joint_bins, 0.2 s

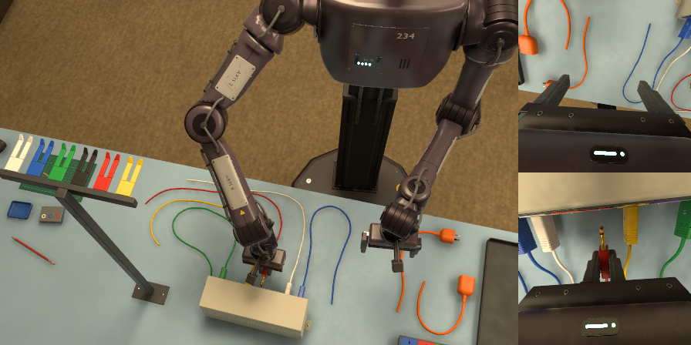R joints 53 37 -97 65 -45 -17 121, 476 -257 48, 9 -1 -100, -13 -99 0, 13. L joints 4 -2 -24 98 0 -103 24, 441 63 221, 0 0 -100, 0 -100 0, 110. Torso joints 929. Base. Camera 952 -91 1659, -43 -12 -89, -13 99 -7

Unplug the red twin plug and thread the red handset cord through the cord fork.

128 128 128 128 128 128 128 0 128 128 128 128 128 128 128 255 128 128 128 128
